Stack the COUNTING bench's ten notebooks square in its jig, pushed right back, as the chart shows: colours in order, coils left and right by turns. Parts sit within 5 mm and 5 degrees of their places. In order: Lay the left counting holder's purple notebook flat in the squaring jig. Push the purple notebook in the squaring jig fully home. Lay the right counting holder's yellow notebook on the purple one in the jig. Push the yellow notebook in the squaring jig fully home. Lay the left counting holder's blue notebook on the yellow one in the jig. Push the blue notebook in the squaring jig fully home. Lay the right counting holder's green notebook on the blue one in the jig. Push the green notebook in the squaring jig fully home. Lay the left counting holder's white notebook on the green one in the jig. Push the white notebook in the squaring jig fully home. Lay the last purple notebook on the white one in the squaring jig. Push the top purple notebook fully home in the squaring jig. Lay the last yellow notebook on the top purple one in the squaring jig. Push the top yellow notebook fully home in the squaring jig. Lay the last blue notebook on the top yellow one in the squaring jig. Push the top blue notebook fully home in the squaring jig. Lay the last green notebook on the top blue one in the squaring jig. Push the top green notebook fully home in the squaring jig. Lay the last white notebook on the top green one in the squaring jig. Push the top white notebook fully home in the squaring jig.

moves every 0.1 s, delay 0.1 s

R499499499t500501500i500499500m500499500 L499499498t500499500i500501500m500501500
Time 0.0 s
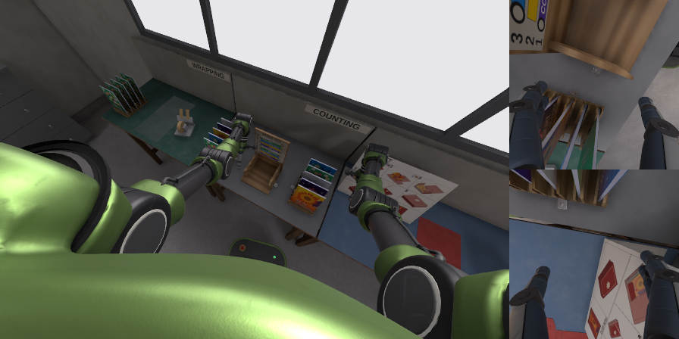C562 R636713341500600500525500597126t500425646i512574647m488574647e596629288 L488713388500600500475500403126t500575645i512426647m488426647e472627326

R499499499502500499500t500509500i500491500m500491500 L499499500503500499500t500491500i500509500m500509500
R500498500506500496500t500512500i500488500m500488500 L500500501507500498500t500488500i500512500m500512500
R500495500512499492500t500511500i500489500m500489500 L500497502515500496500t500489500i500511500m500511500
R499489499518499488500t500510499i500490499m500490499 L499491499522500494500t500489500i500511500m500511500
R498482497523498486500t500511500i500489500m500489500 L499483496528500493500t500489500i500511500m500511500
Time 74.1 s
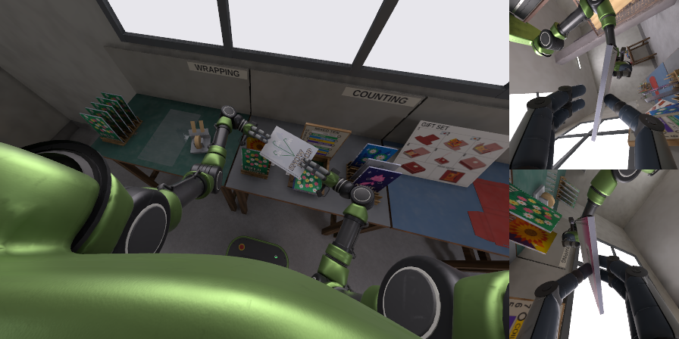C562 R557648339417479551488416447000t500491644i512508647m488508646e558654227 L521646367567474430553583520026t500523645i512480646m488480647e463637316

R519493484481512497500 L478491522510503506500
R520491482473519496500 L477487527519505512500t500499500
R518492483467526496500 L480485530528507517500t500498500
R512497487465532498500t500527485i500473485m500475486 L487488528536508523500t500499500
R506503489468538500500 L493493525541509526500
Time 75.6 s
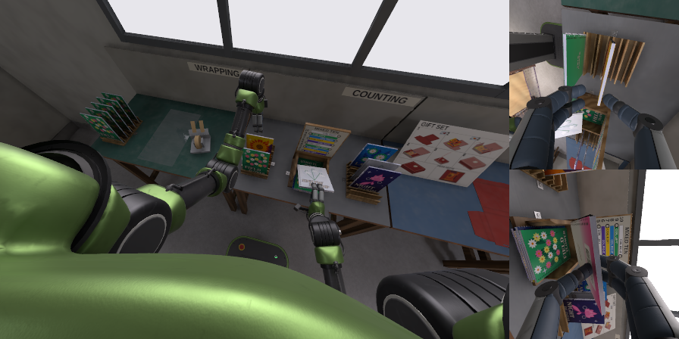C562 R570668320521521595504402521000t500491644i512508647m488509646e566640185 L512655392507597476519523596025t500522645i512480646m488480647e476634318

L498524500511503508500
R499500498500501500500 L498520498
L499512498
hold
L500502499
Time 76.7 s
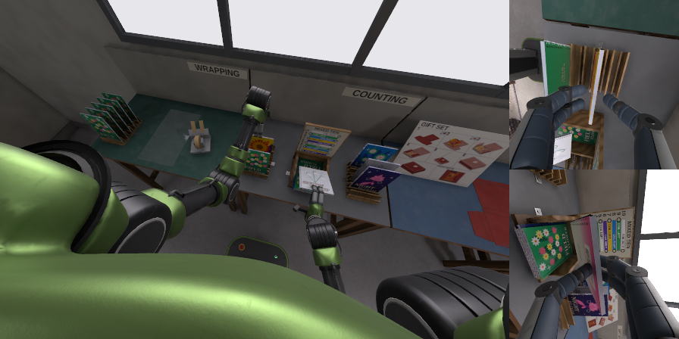C562 R571671319525521595506402520000t500491644i512508647m488509646e569639184 L512663393497599488521512597025t500522645i512480646m488480647e477639310

R502541504
R501551507499499501500
R501555510497500501500
R501555513495500501500
R501552516493500501500
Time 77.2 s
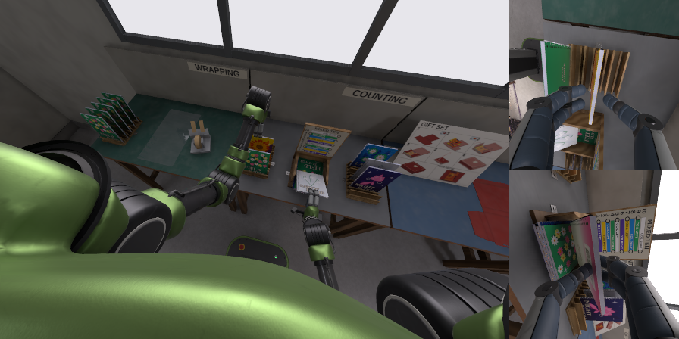C562 R571688322524523594506403522000t500491644i512508647m488509646e566642187 L512663393497599488521512597025t500522645i512480646m488480647e477639310

R501546517492500502500
R501540517492500502500
R501531514493500502500
R501521510494500501500
R500512505t500529483i500475486m500478487
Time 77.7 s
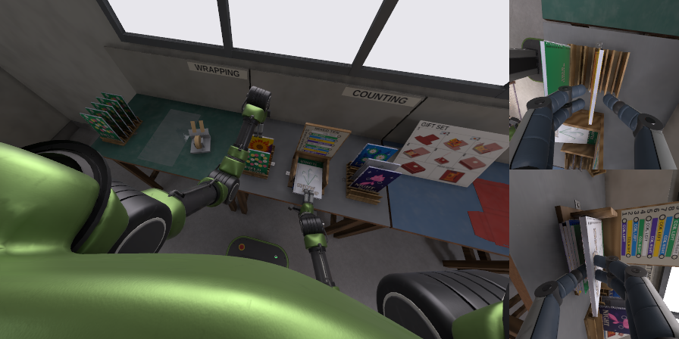C562 R572704328523531592508405530000t500488645i512506646m488506645e564647198 L512663393497599488521512597025t500522645i512480646m488480647e477639309

R500505502
Ri500476487m500479488
hold
hold
R500505502t500516492i500488494m500489495
R500509504t500500499i500499500m500499500
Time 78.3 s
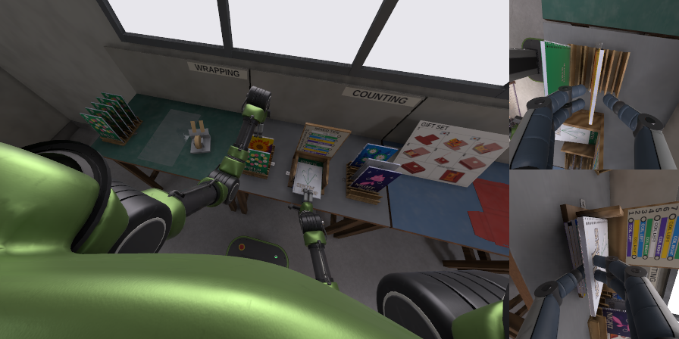C562 R572707329523534591508406533001t500488646i512506646m488505644e563648201 L512663393497599488521512597025t500522645i512480646m488480647e477639310

R500512504t500499500i500501500m500501500
R500511503t500499499i500503500m500503500
R499507499t500498499i500505500m500505500
R499504494t500494499i500511500m500510501
R501501484i500513501m500511502
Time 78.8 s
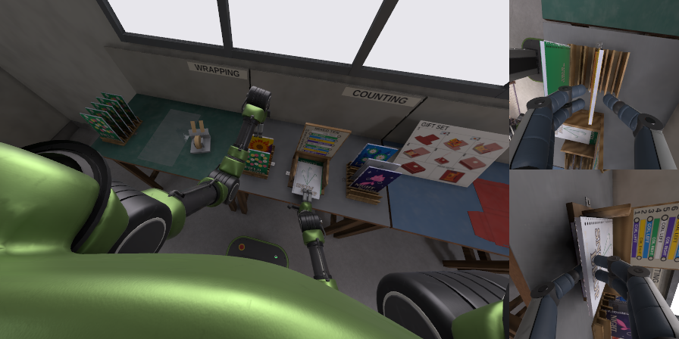C562 R572711330523534591508406533008t500483646i512509646m488509644e563649203 L512663393497599488521512597025t500522645i512480646m488480647e477639309

R505499475t500497500i500509501m500508502
R510493473i500504501
R513488478t500501500m500502501
R513486492500501500500
R510488507
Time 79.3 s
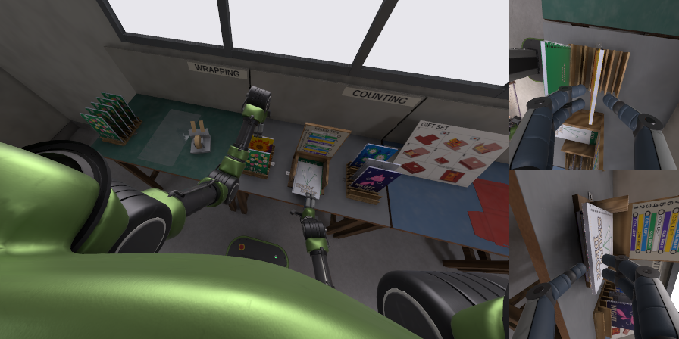C562 R575709323523534591508406533022t500479645i512519647m488518646e561646196 L512663393497599488521512597025t500522645i512480646m488480647e477639310

R509493520m500501500
R508496527
R507498526
R505499519
hold
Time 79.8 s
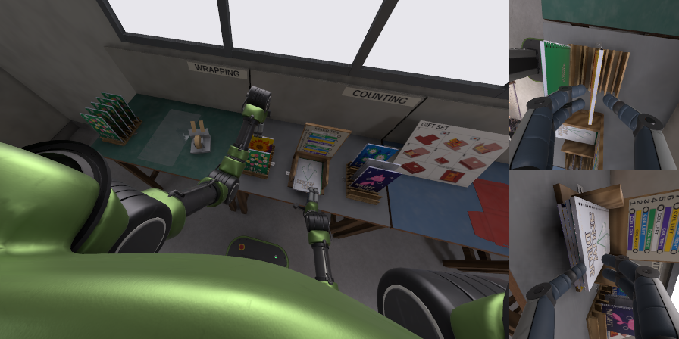C562 R579707330524534591509406533022t500480645i512519647m488519647e559648201 L512663393497599488521512597025t500522645i512480646m488480647e477639309

R501499504
R500499503
hold
hold
R500498499t500499501i500501500m500501500
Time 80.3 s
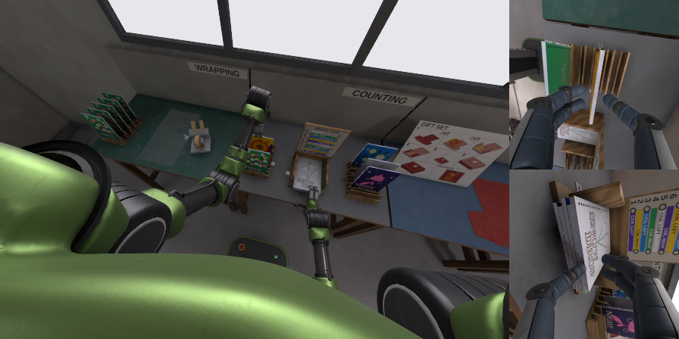C562 R579707332524535591509406534022t500480645i512519647m488519647e559649204 L512663393497599488521512597025t500522645i512480646m488480647e477639310

R500496495501501501500t500498501
R503490490502506504500
R507483486502513508500m500501500
R516474487504523514500
R525467491505533519500
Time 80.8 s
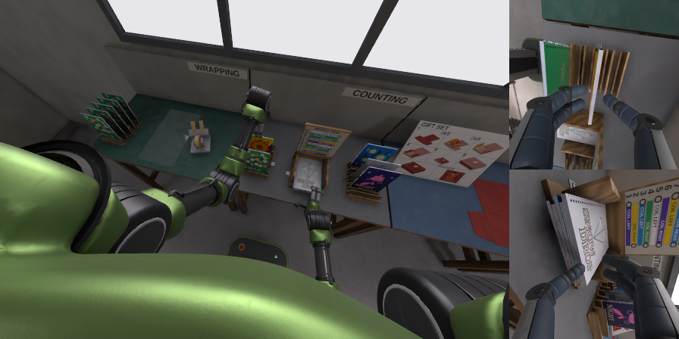C562 R581704329529535589516407532025t500478646i512520647m488520647e559648201 L512663393497599488521512597025t500522645i512480646m488480647e477639309

R534464499506540524500
R539462506507545526500
R543462511507547528500
R544462514508549528500
R545462515508549529500
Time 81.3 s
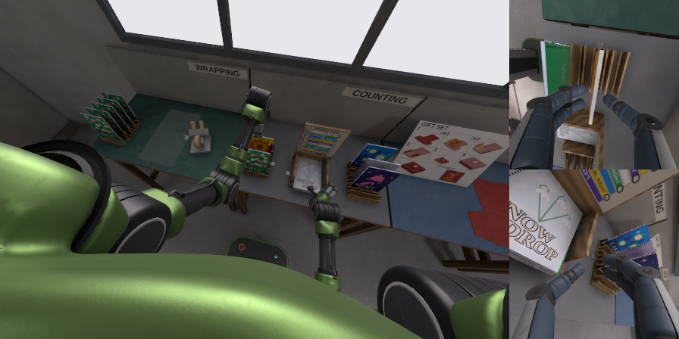C562 R595690329560543567556417504025t500478646i512520647m488520647e558650205 L512663393497599488521512597025t500522645i512480646m488480647e477639310

R546462516508549528500
R547462515508549528500
R547462516508549528500
R548462515508549528500
R548463515508549529500
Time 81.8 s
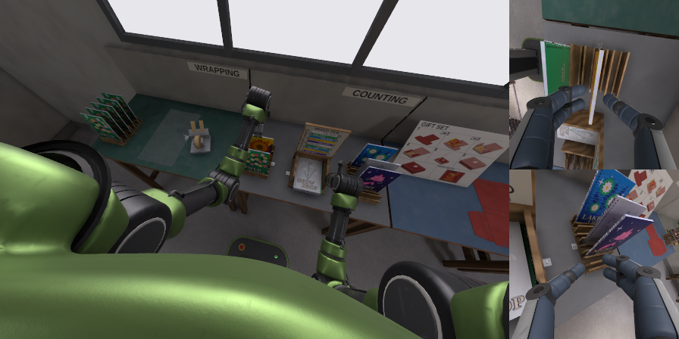C562 R614676335571564528569445453025t500478646i512520647m488520647e560654228 L512663393497599488521512597025t500522645i512480646m488480647e477639309

R549464514508549529500
R551465513507549529500
R553467513507549529500
R554469512507549529500
R556473511507549529500
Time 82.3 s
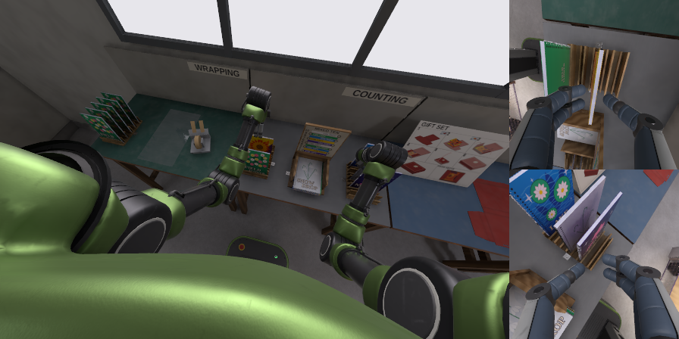C562 R633664339548588495539474412025t500478646i512520647m488520647e574651257 L512663392497599488521512597025t500522645i512480646m488480647e477639309

R556477510507548528500
R553484508507544526500
R546493506506539523500
R534504503505529517500
R522513500503520512500
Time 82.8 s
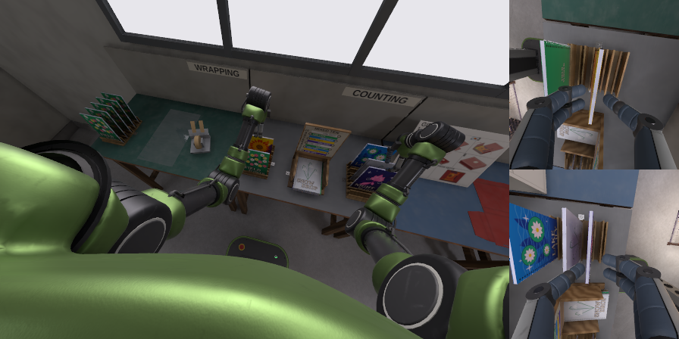C562 R652658343506599486487487402025t500478646i512520647m488520647e595639274 L512663392497599488521512597025t500522645i512480646m488480647e476639309

R511516499502511506500
R504514498
R501509498
R499505498
hold
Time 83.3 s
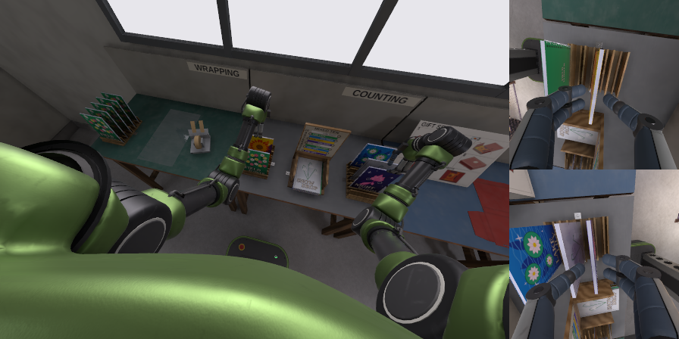C562 R657663343497599488475487404025t500478646i512520647m488520647e599637274 L512663392497599488521512597025t500522645i512480646m488480647e476639309

hold
hold
R498509499t500505500i500495500m500496500
R497518499500500501500t500506500m500495500
R496524499t500506500i500494500m500495500
R497523498t500506500i500494500m500495500
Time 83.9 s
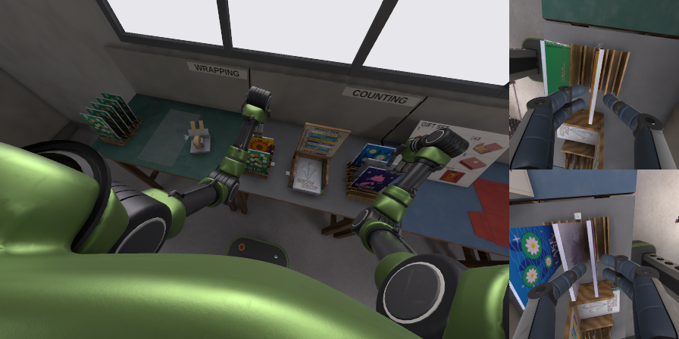C562 R656666343497599488475487404019t500481646i512517647m488518647e598638273 L512663392497599488521512597025t500522645i512480646m488480647e476639309

R497518498t500506500i500494500m500495500
R498512498t500506500i500494500m500495500
R498507499t500506500i500494500m500495500
R498504499t500506500i500499500m500495500
R498503499t500501499i500499499m500497500
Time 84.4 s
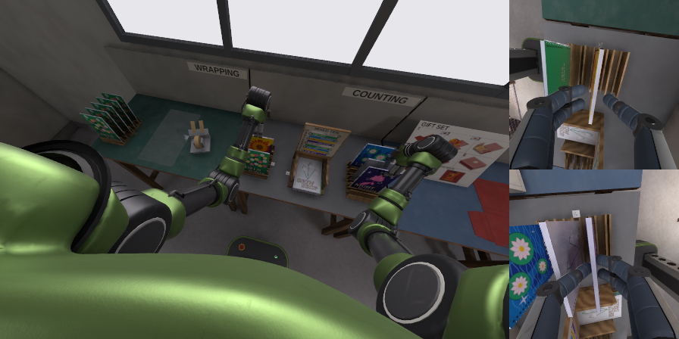C562 R656673343496599488475487404005t500489646i512511648m488511647e597639272 L512663392497599488521512597025t500522645i512480646m488480647e476639309

R499503499t500513493i500489495m500491496
R499501499t500524486i500479490m500482491
R499498499t500531479i500473486m500475486
R499491499t500530480
R499483499t500529481
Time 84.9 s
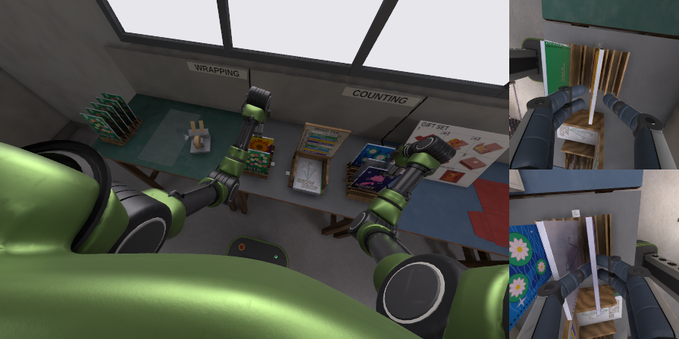C562 R656674343496599488475487404001t500492645i512509647m488509647e597639271 L512663392497599488521512597025t500522645i512480646m488480647e476639309

R496467498500498498500
R491454495500495496500
R479445491498487492500
R465444485496478487500
R448453478493467481500
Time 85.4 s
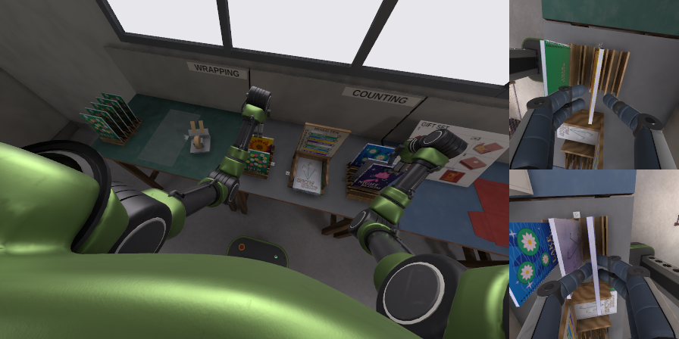C562 R654662341500599487479488403000t500492645i512509647m488509646e597639272 L512663392497599488521512597025t500522645i512480646m488480647e476639309

R435465472492459475500
R427479468490453472500
R424489465490451470500
R425498465489450469500
R427503465489450469500
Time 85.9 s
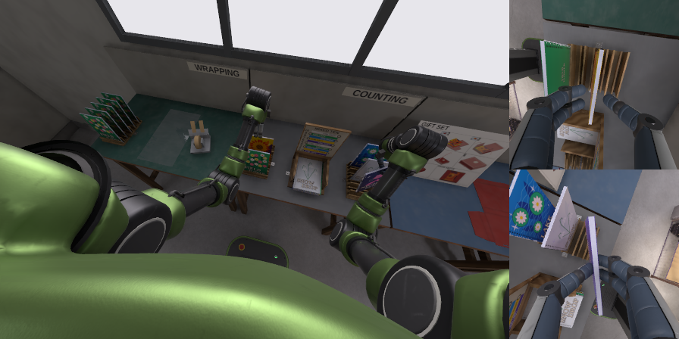C562 R632649332538592488525477406000t500493644i512510647m488510646e580648264 L512663392497599488521512597025t500522645i512480646m488480647e477639309

R430507467490450469500
R434509470490450469500t500528483i500473485m500475486
R440511476491450468500
R445511481492450468500
R451512487493450468500
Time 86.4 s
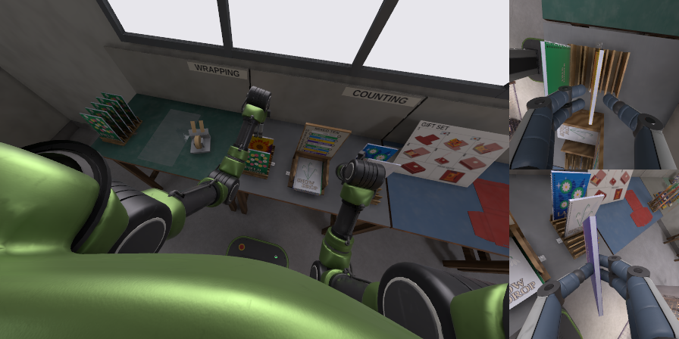C562 R606651321573567516562447442000t500493644i512510647m488510646e562655233 L512663392497599488521512597025t500522645i512480646m488480647e477639309

R455512491495450467500
R458514495495450467500
R459516497496450467500
R459520497496450467500
R459524497495451467500
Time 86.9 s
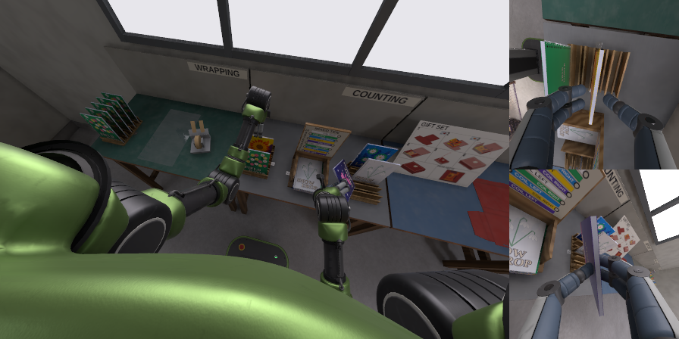C562 R589656319570537561554417489000t500493644i512510647m488510647e564649202 L512663393497599488521512597025t500522645i512480646m488480647e477639309

R461528496495454469500
R464530496495458472500t500527484
R471527496495467479500
R479522497496477485500
R487513498498487491500
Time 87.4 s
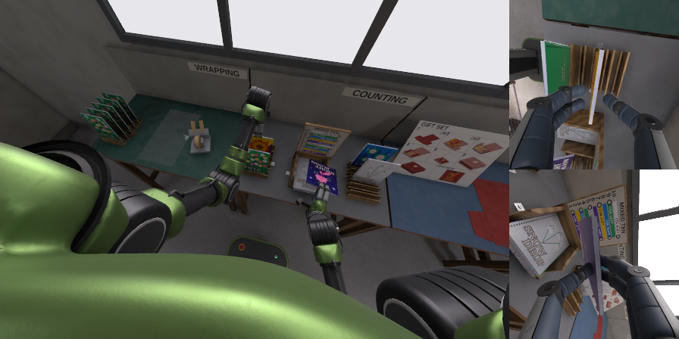C562 R574666319534521592515403517000t500493644i512510647m488510647e569641186 L512663393497599488521512597025t500522645i512480646m488480647e477639310

hold
R497502499500497498500
hold
hold
hold
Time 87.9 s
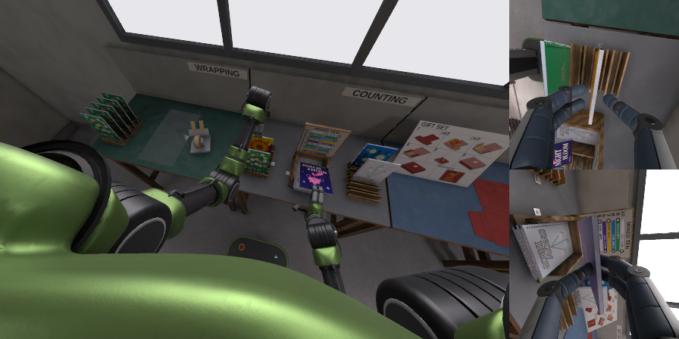C562 R570669319525521595505402520000t500493644i512510647m488510647e569640184 L512663393497599488521512597025t500522645i512480646m488480647e477639310

R500505499
R500513500t500526485m500474485
R500528501
R501540503
R502551505500500500500
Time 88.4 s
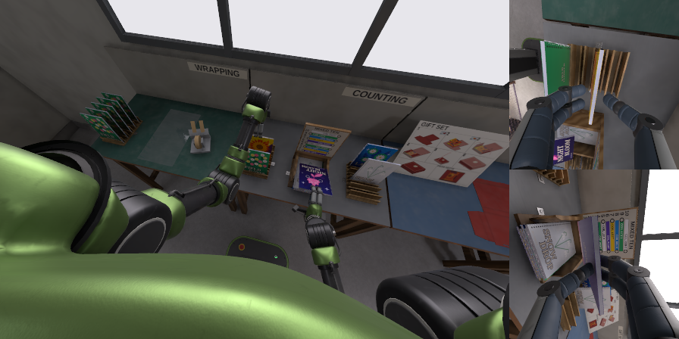C562 R570674320524521595505402520000t500493644i512510647m488510647e569640185 L512663393497599488521512597025t500522645i512480646m488480647e477639310

R503555508499500501500
R505554512497500501500
R506550516496500501500
R507544517496500501500
R507539516496499501500
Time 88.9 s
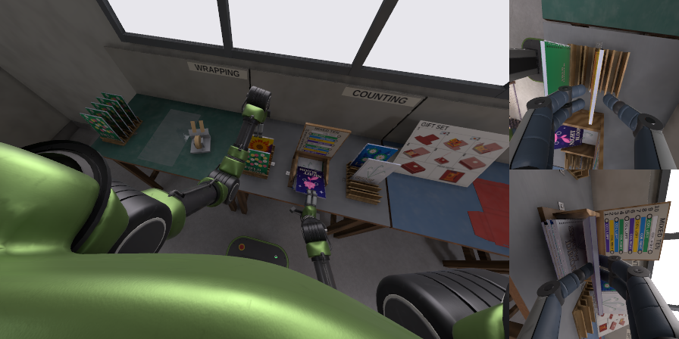C562 R572695324524523594506403523000t500492644i512510647m488510646e565644191 L512663393497599488521512597025t500522645i512480646m488480647e477639310

R506529513
R504520509497500501500
R502511505
Rt500528483m500476486
hold
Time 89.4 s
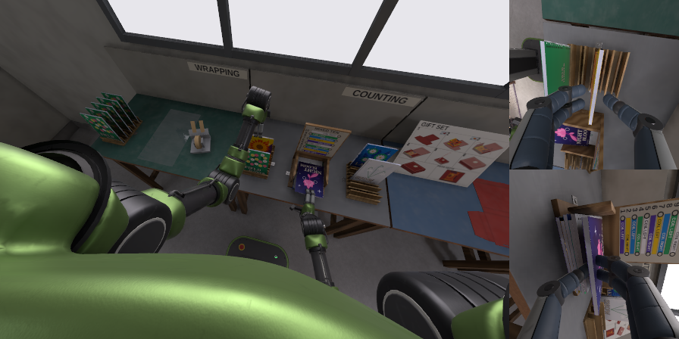C562 R574705329524527593507404526000t500491646i512508646m488508646e562647198 L512663393497599488521512597025t500522645i512480646m488480647e477639309

R500500499499500500500
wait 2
R500505502t500522488i500481491m500482491 L499508499t500496500i500504500m500504500
R501509503t500508496i500493497m500494497 L499516499t500495500i500505500m500505500
R501512504t500499500i500501500m500501500 L498522498m500505500
R500510503t500498500i500502500m500502500 L498522498t500495500i500505500m500505500
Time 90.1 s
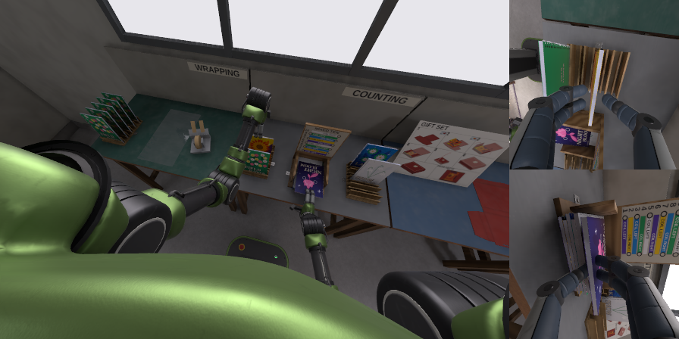C562 R575706329524528593507404527002t500490646i512508646m488508645e562648199 L512665393497599488521512597020t500519645i512482647m488482647e477639309

R499507499t500498499i500504500m500504500 L499517498t500495500i500505500m500505500
R497504494t500497499i500504500m500504500 L499512498t500495500i500505500m500505500
R493501486t500492499i500509500m500509500 L499508498t500495500i500505500m500505500
R487499479t500491500m500507501 L499505498t500495500i500505500m500505500
R484493480t500495500 L499503499t500495500i500505500m500501500
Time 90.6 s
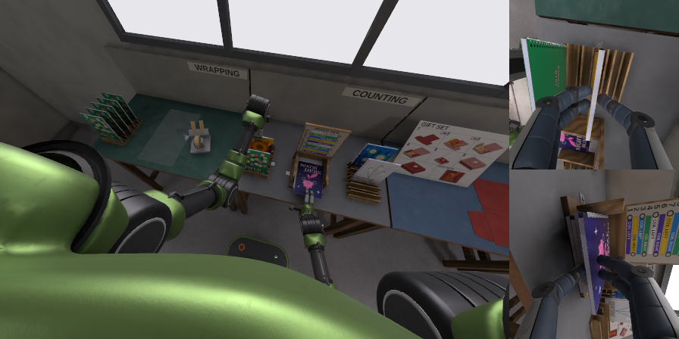C562 R574709329524528593507404527010t500485645i512512646m488512646e562648200 L512672392497599488521512597007t500513645i512488647m488488647e476641307

R483487486t500499500 L500502499t500495498i500504498m500505498
R489486498 Lt500483491i500513494m500514493
R496488511 L500499499t500474483i500521488m500523488
R502493521 L499491499t500471481i500523487m500525487
R506496527 L499480499i500524487m500525487
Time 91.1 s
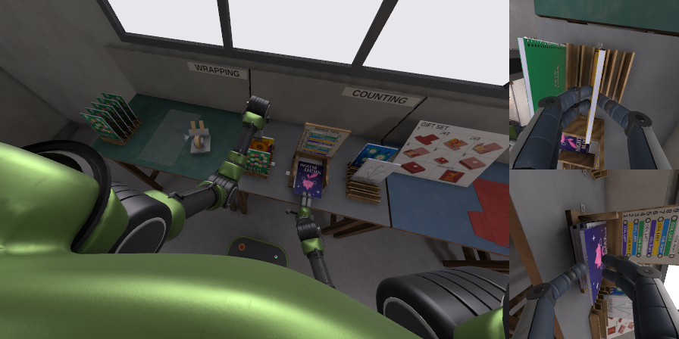C562 R569706325524528593507404527023t500479645i512519646m488518646e567646196 L512673392497599488521512597001t500509645i512491646m488490646e475641307

R506498524 L499466499
R505499518 L500457499
L500456499
L500461499
L500474499
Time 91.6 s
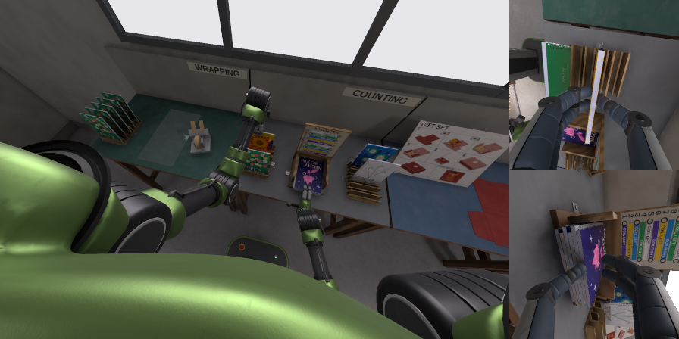C562 R571705333524528593507404527022t500480645i512519646m488518646e564649202 L512662392497599489521512597000t500508644i512491646m488490646e477639309

hold
hold
Rt500501500
Rt500501501 Lt500474484
hold
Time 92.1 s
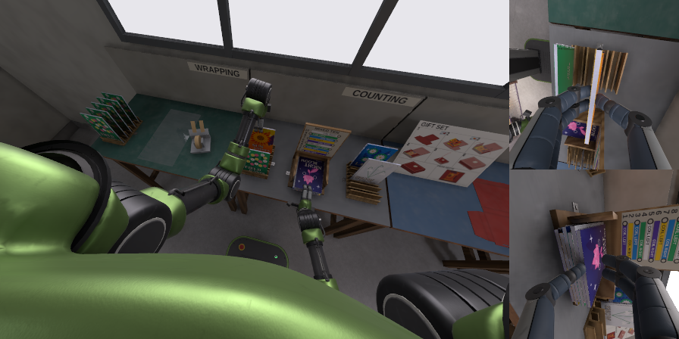C562 R571705333524529593507404528023t500479645i512519646m488518646e564649203 L512655392497599489521512597000t500508644i512491646m488490646e478637312

Rt500497501i500504500m500505500 L500499499499500500500
R500497500 L502495498497499497500
R498495496501499499500t500496500m500504500 L505490498494497493500
R496486493501495498500t500496500 L511481497488494485500
R493475492502490497500 L516475495481491477500
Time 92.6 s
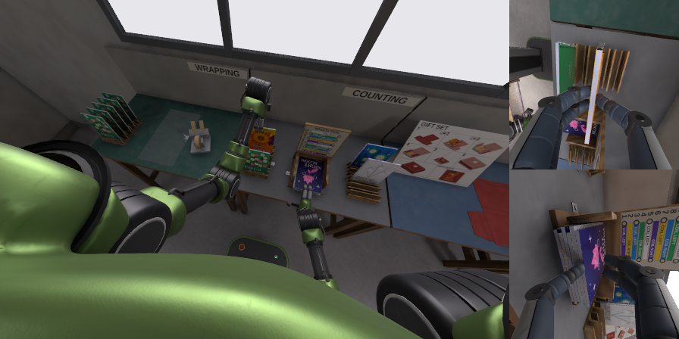C562 R571704333524528593507404527028t500477646i512523646m488523646e564649203 L512655392500599486520514597000t500508644i512491646m488490646e478637313

R492458499503481495500t500499500 L520471493473488469500
R492446509505473493500t500501500 L521470491468487464500
R495437521508465492500 L519473489464487462500
R498432528510460491500 L515478487461488463500
R503431526514456490500 L508486483458491466500
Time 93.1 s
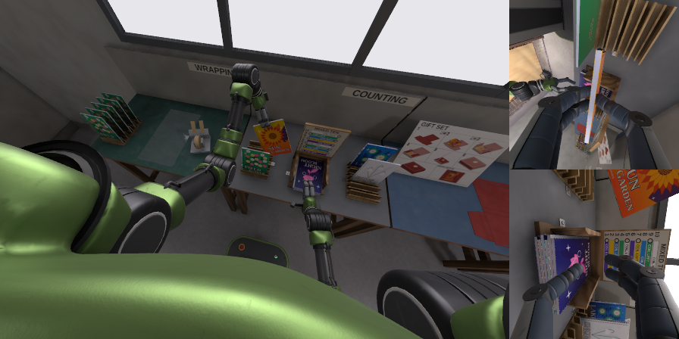C562 R568690334501524597495403524031t500476646i512523646m488523646e559647199 L521645389539582458516539591000t500508644i512491646m488490647e474631323

R507430518518454490500 L500492478456494468500
R510432501524453491500 L494500471453497470500i500525486m500526486
R510433485530454492500 L490506464451499472500
R505439473533458493500 L490512460453501475500
R498446468534463495500 L493517459456502477500
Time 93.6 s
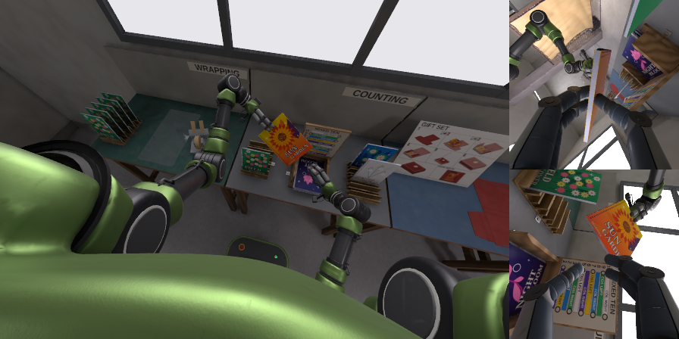C562 R569663339447505585478403492030t500476646i512523646m488523646e552652216 L523641379567524430534574558000t500507644i512491646m488490647e465631324

R492458472528471496500 L498517465465502482500
R489470480521479498500 L501515473474501487500
R491482489513487499500 L502509483484500492500
L501505490t500476486m500527485
R497496498503497500500
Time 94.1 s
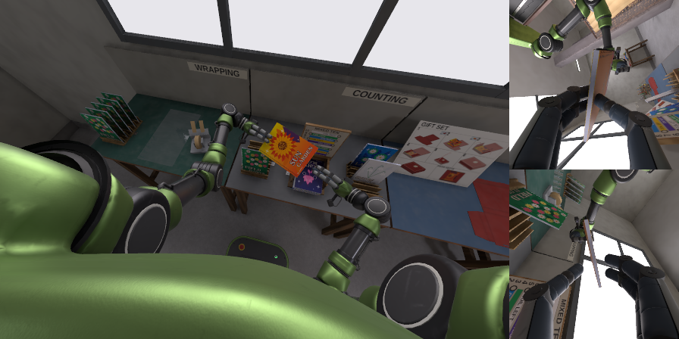C562 R567647330419484557484414452030t500476646i512523646m488523646e554654224 L521646367566475429553582520000t500507643i512491646m488490647e463636318

R499499498
hold
hold
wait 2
R492498506501500498500t500505500i500496500m500495500
R484497513502499497500
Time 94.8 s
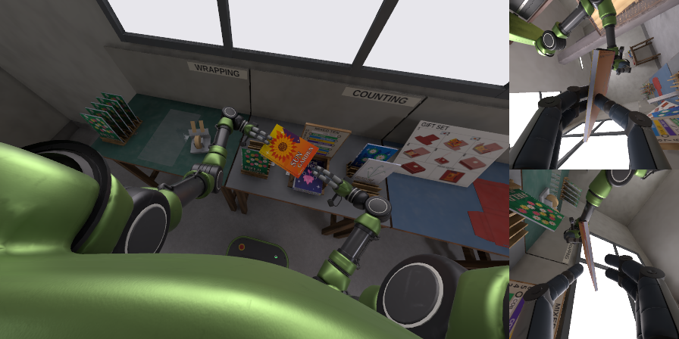C562 R566646329418482554485415450030t500476646i512523646m488523646e554654225 L521646366566472430554582518000t500507643i512491646m488490647e463637317

R478496518t500505500
R477497518502499498500t500505500i500496500m500495500
R480498515t500505500i500496500m500495500
R484499512501500499500t500505500i500496500m500495500 Li500526485m500528484
R489499507t500505500i500496500m500495500
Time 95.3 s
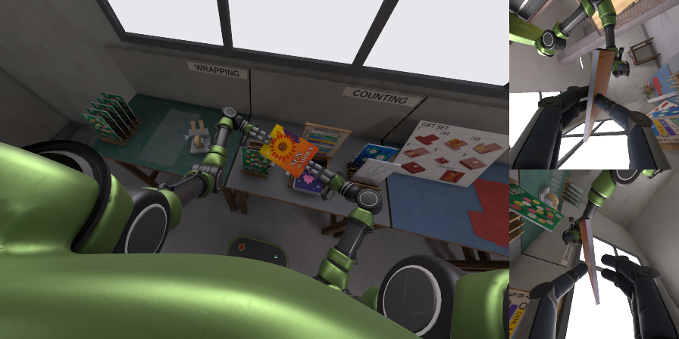C562 R560645335417483553483416448018t500483646i512519646m488517647e556654225 L521646366566472430554582518000t500507643i512491646m488490647e463637317

R493499504t500505500i500496500m500495500
Rt500505500i500496500m500495500
Rt500505500i500496500m500495500
Rt500500499i500496501m500499500
Rt500499499i500496500m500500499
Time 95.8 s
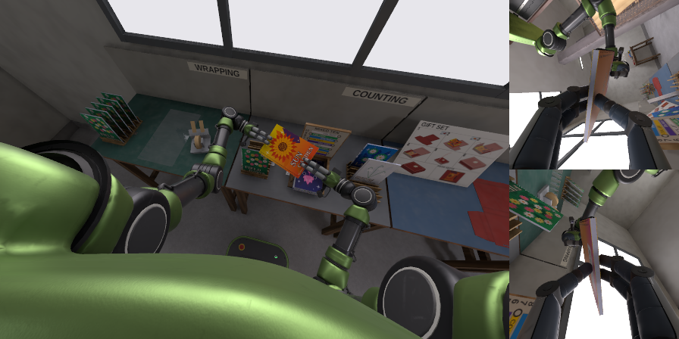C562 R556645338417484553483417447005t500490646i512512646m488511647e557654225 L521646366566472430554582518000t500507643i512491646m488490647e463637317

Rt500507497i500497498m500494497
Rt500520491i500489494m500485494 Lt500477487
Rt500530483i500481490m500477489
Rt500530481i500477488m500474487
R501500498m500474486
Rt500528482
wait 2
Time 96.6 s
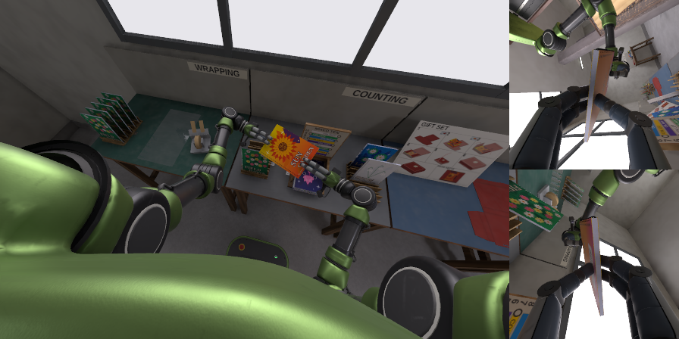C562 R556645338417484553483417447000t500493644i512511646m488510646e557654225 L522646366566472430554582518000t500507643i512491646m488490647e463637317

Lt500488494i500514493m500515493
Lt500499500i500501500m500501500
Lt500501500i500499500m500498500
Lt500502500i500497500m500497500
Lt500503499i500497499m500497499
Lt500508500i500492499m500492499
Lt500512501i500492500
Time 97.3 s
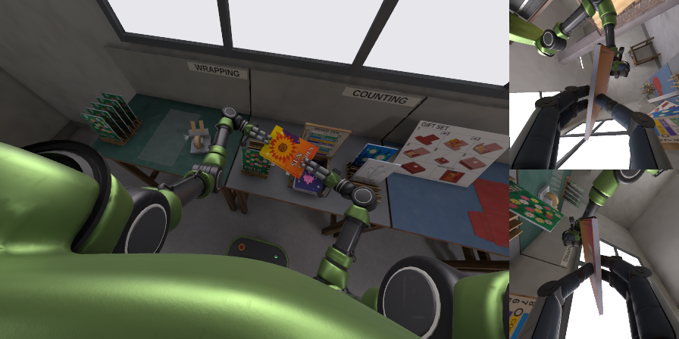C562 R556646338417484553483417447000t500493644i512511646m488510647e557654225 L521646366566472430554582518008t500512644i512487646m488487647e463637317

Rt500527483i500477488m500473486 Lt500513501
Lt500506501
hold
L499499499t500498501
L498499500
R501499497499501500500 L496499502
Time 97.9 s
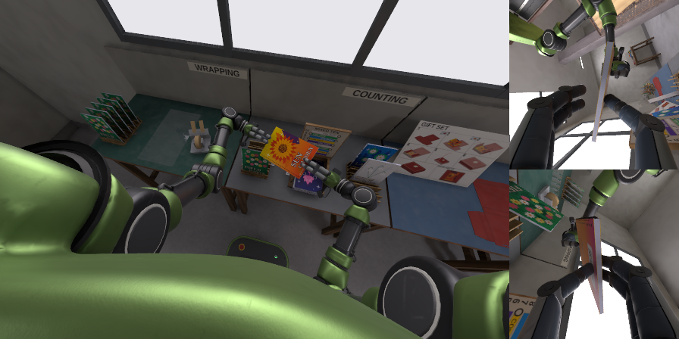C562 R556646338417484553482417447000t500493644i512511646m488510647e557654225 L521646366566472430554582518026t500523645i512480647m488480646e463637317

R505499495498502499500 L493499505
R510498491493505498500 L488499511503501502500
R516496487486510497500 L483498520507502504500
R518495485478516496500 L481497527515504509500
R518496486471523495500 L483497532523507515500
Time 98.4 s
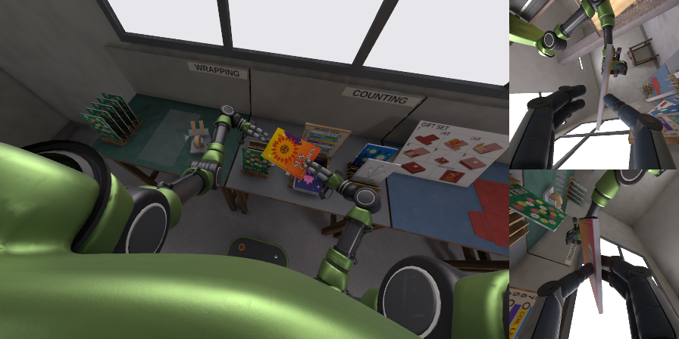C562 R559645336419489557479414454000t500493644i512511646m488510647e555654223 L518646369566474429553582519025t500522646i512480647m488480646e462634320

R513500488469530497500 L487497529532509521500
R508507489470536499500t500526484i500476487m500472484 L490499523539511525500
R505515488476542503500 L490501514543512528500
R503524484483546507500 L489504505545512529500
R504532479491548510500 L487505497546512529500
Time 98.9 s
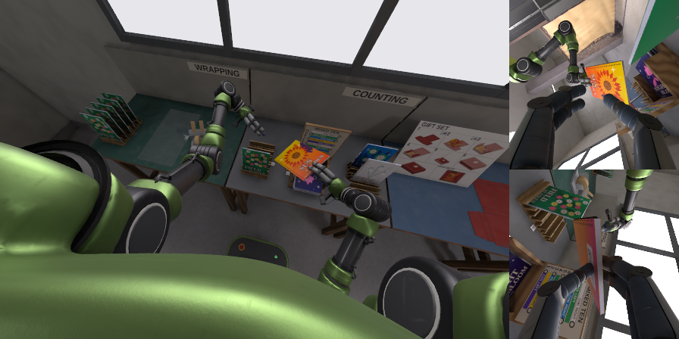C562 R564648332447519583467405501000t500493644i512511646m488510647e552652213 L513648379557522421536580548025t500522646i512480647m488480646e464626329

R507539474497549513500 L487506492546512528500
R509543471501547514500 L488506487546512528500
R511545470503544514500 L490507483546511528500
R510540474503536512500 L493510480544510527500
R508531480503526509500 L497513478540509525500
